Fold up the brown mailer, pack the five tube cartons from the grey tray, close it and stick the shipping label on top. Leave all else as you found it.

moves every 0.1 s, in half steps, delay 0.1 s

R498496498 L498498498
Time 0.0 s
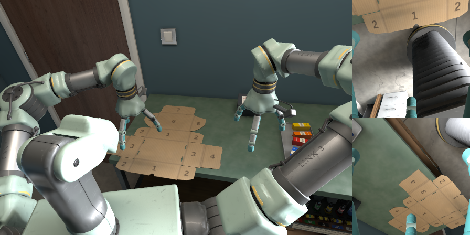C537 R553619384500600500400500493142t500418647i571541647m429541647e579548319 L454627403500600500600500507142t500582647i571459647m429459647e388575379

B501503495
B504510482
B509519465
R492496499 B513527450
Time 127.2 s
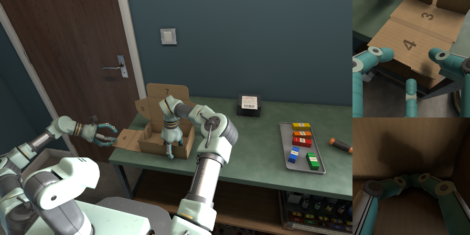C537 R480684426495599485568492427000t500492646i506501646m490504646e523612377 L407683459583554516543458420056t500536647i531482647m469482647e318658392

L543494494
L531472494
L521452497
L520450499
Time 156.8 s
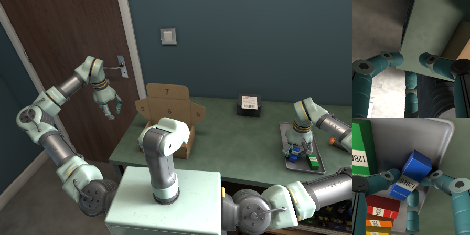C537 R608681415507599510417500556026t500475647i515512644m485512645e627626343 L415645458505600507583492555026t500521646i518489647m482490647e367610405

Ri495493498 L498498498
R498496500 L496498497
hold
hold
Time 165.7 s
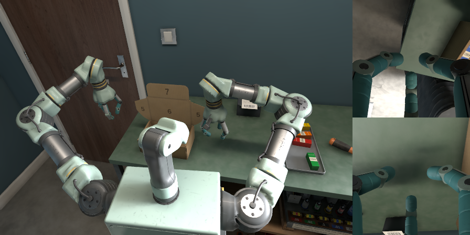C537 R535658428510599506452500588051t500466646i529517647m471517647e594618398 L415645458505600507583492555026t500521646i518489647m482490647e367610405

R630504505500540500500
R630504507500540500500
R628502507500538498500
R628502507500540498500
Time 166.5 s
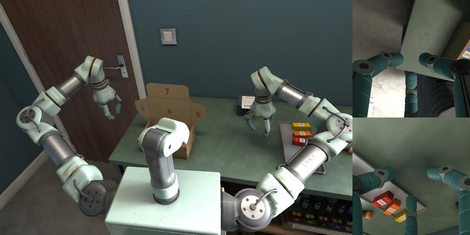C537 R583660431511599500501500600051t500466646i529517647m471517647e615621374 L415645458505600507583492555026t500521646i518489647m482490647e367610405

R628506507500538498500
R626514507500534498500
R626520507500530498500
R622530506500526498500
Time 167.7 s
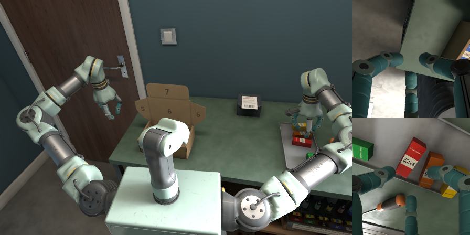C537 R626668434512599495536500593051t500466646i529517647m471517647e619625368 L415645458505600507583492555026t500521646i518489647m482490647e367610405

R498496500
R496496499
hold
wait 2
R499528496
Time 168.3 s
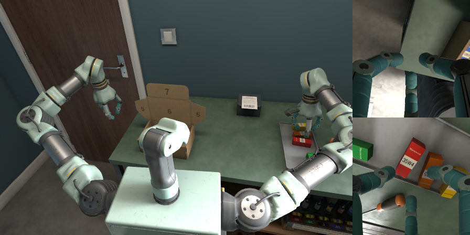C537 R626668434512599495536500593051t500466646i529517647m471517647e619625368 L415645458505600507583492555026t500521646i518489647m482490647e367610405

R499556496502498500500e509530495
R499574494
R499564496
R498540498
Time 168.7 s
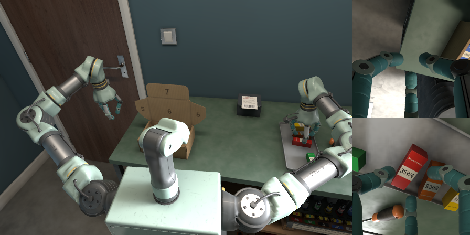C537 R626677434512599496535500594050t500466646i527516645m471517647e621630366 L415645458505600507583492555026t500521646i518489647m482490647e367610405

Rt500504500i501500502m504498500
Rt500505500i502503505
Rm504497500
Rt500505500i502505505m504497500
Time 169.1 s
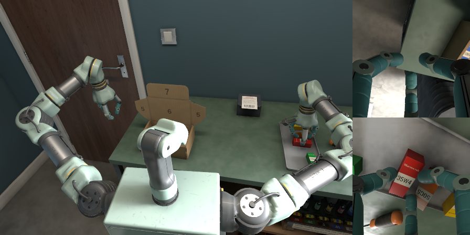C537 R625679433511599497535499594037t500469647i519505642m474515647e621632366 L414645458506600507583492555026t500521646i518489647m482490647e367610405

Rt500500499i507510505m504497500
Rm505498500
Rm505498500
R506514499m505498500
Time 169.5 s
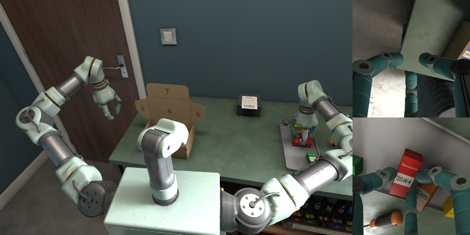C537 R625680433511599497535499594036t500469646i520509644m479512647e621632366 L415645458505600507583492555026t500521646i518489647m482490647e367610405

Rt500499501m504497500
Rm504497500
Rm505497500
Rm505497500
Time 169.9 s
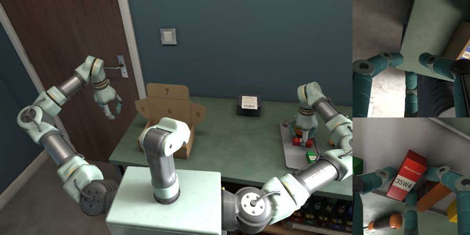C537 R626681433511599496536500593038t500468647i526515647m484509647e621633366 L415645458505600507583492555026t500521646i518489647m482490647e367610405

Rm505497500
Rm505497500
Rt500503499i498499499m503498498
Rt500507498i494496498m505496496
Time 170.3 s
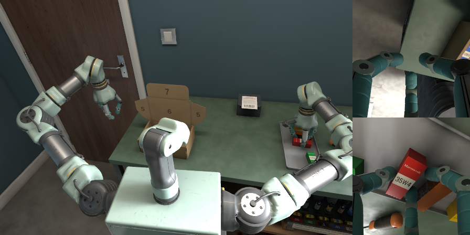C537 R626681433511599496536500593035t500468647i525515646m488507647e621633366 L415645458505600507583492555026t500521646i518489647m482490647e367610405

Rt500510497i490494496m509494494
Rt500510497i490494496m510493494
Rt500509497
Rt500509497i496498499m508492495
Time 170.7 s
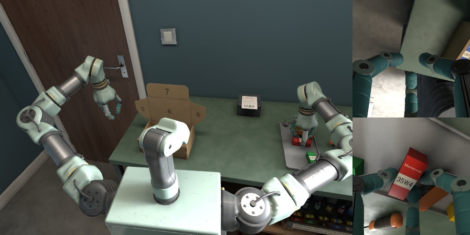C537 R626681433511599496536500593023t500471646i515509642m493509645e621633366 L415645458505600507583492555026t500521646i518489647m482490647e367610405

hold
hold
hold
L498498498
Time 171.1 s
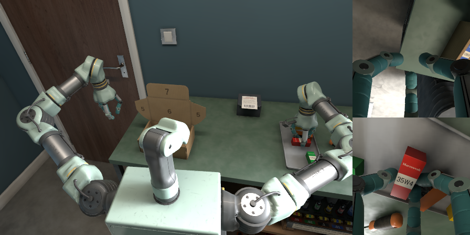C537 R626681433511599496536500593021t500471646i514508642m495510644e621633366 L415645458505600507583492555026t500521646i518489647m482490647e367610405

L496498497
hold
hold
hold
R500452498500494500500
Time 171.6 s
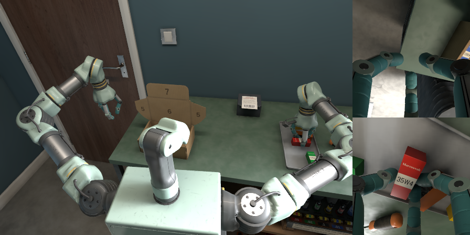C537 R626681433511599496536500593021t500471646i514508642m495510644e621633366 L415645458505600507583492555026t500521646i518489647m482490647e367610405

R496408497500486500500
R478380497500480500500 L498498498
R454392494500474500500
R424424494498468500500
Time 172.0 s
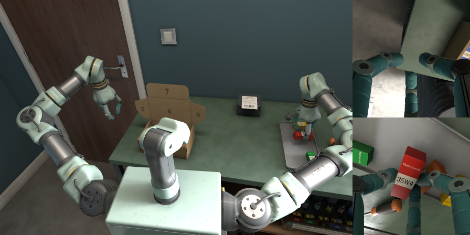C537 R624666433512599497527500596021t500471646i514508642m495510644e619623366 L415645458505600507583492555026t500521646i518489647m482490647e367610405

R398458492498462500500
R382482490500460500500
R374490489500460500500
R372494489500460500500
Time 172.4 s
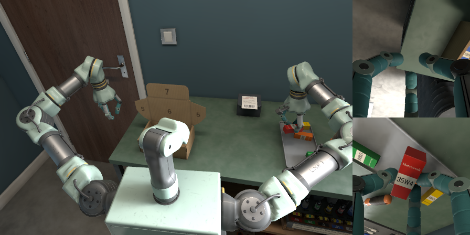C537 R606659432513599500504500600021t500471646i514508642m495510644e618620368 L414645458505600507583492555026t500521646i518489647m482490647e367610405

R370494489500460502500
R370496491500460502500
R372494489500460502500
R372496489500460500500
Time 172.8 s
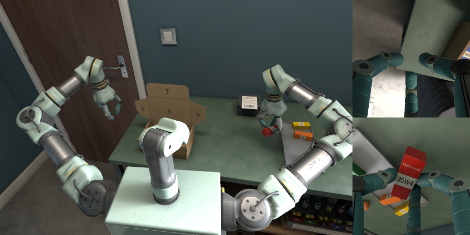C537 R585658431512599503481500598021t500471646i514508642m495510644e615619373 L414645458505600507583492555026t500521646i518489647m482490647e367610405

R374494489500460500500
R372496489500460502500
R372494491500460502500
R372494491500460502500 L500498498
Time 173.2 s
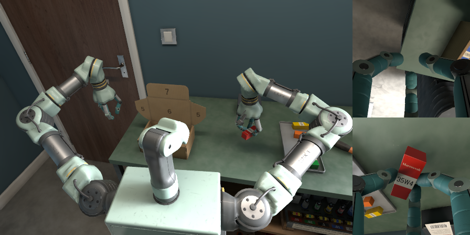C537 R561658430512599506457500590021t500471646i514508642m495510644e607618384 L414645458505600507583492555026t500521646i518489647m482490647e367610405

R374494491500460500500e426484569
R374496491500460502500
R376498495500460502500
R374500505500462502500
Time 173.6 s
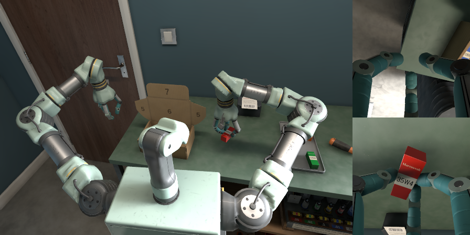C537 R537657429510599508435500576021t500471646i514508642m495510644e594615397 L414645458505600507583492555026t500521646i518489647m482490647e367610405

R377502516500466500500
R377506526500470500500
R381508532500472500500
R380510534500472502500
